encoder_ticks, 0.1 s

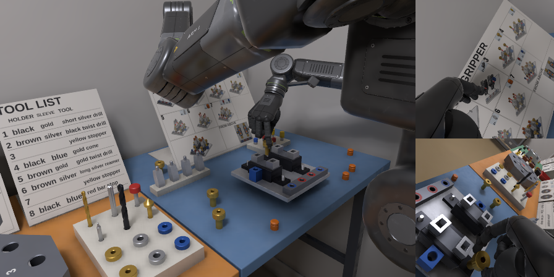R joints 48 19 -49 70 81 -87 -77, 461 -64 96, 0 1 -100, -38 93 1, 2, tips 1 35 124, 29 59 125, 6 45 70, -10 42 62, -22 40 56. L joints 63 8 -35 60 36 -76 2, 660 83 252, 0 0 -100, -91 42 0, 96, tips 15 12 123, 21 -106 124, 4 -106 125, -13 -107 122, -28 -104 102. Torso joints 396. Base. Camera -187 456 425, 84 -42 -36, -46 -88 -4
2595,2263,1495,2848,2973,1059,1170,2,1,35,124,29,59,125,6,45,70,-10,42,62,-22,40,56,2770,2141,1655,2734,2459,1185,2066,96,15,12,123,21,-106,124,4,-106,125,-13,-107,122,-28,-104,102,396,0,0,2048

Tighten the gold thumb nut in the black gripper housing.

2595,2264,1495,2849,2974,1058,1170,0,16,45,122,22,46,121,6,45,70,-10,42,62,-21,40,56,2769,2141,1655,2734,2459,1185,2066,96,15,12,123,21,-106,124,4,-106,125,-13,-107,122,-28,-104,102,396,0,0,2048
